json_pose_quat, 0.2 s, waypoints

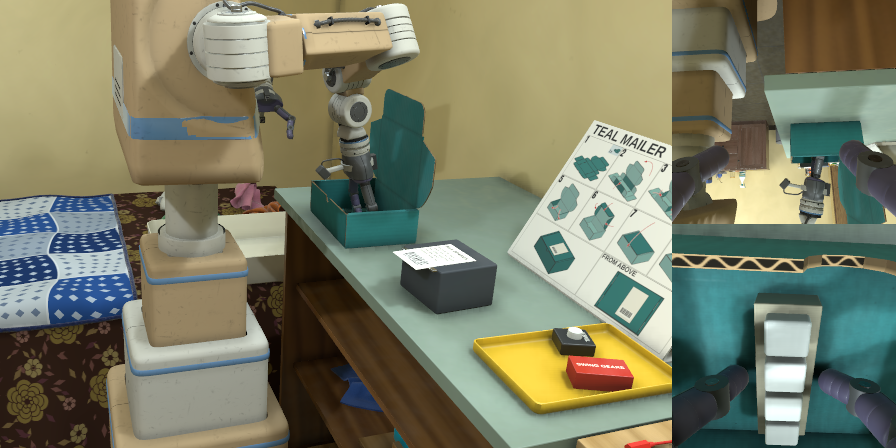R 362 10 842, 21 0 -98, 1 100 0, 44, tips 0 -31 146, 0 30 147. L 280 441 922, -1 -82 -57, 100 -2 0, 70, tips 0 44 146, 0 -43 147. Base. Camera -201 -1287 1336, 34 88 -34, 94 -34 5
{"right": {"position": [0.362, 0.010, 0.842], "rotation": [0.104, 0.006, 0.995, 0.001], "gripper": 0.044, "thumb": [0.000, -0.031, 0.146], "index": [0.000, 0.030, 0.147]}, "left": {"position": [0.280, 0.441, 0.922], "rotation": [0.325, 0.632, 0.621, -0.330], "gripper": 0.070, "thumb": [0.000, 0.044, 0.146], "index": [0.000, -0.043, 0.147]}, "base": [0.000, 0.000, 0.000]}

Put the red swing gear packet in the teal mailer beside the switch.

{"right": {"position": [0.362, 0.010, 0.844], "gripper": 0.046, "thumb": [0.000, -0.032, 0.146], "index": [0.000, 0.031, 0.147]}, "left": {"rotation": [0.324, 0.633, 0.622, -0.329], "thumb": [0.000, 0.043, 0.146], "index": [0.000, -0.043, 0.146]}}
